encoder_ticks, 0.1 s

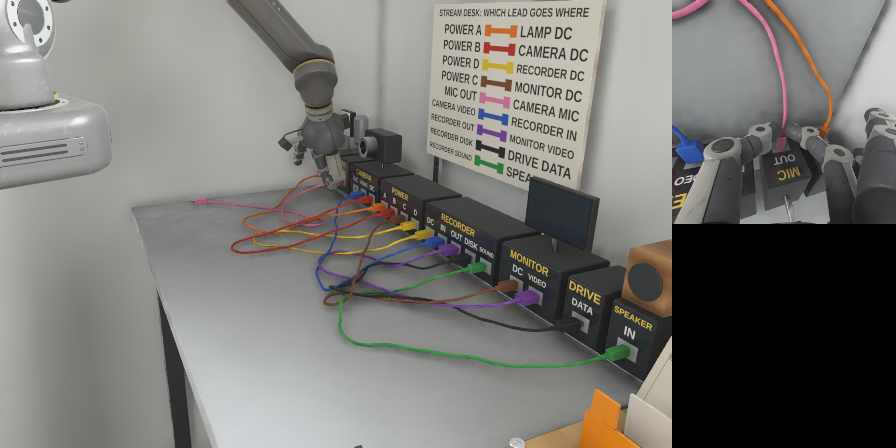R joints -33 60 -32 89 -94 -38 71, 739 176 905, 32 22 -92, 21 93 29, 3, tips 0 -15 175, 30 110 169, 0 11 177, -30 110 168. Torso joints 879. Base. Camera -112 -824 1267, 62 71 -34, 75 -66 0
1668,2734,1685,3063,978,1610,2854,3,0,-15,175,30,110,169,0,11,177,-30,110,168,879,0,0,2048

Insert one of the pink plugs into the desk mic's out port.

1669,2735,1685,3061,978,1611,2853,19,0,-22,176,30,123,159,0,21,178,-30,124,157,879,0,0,2048
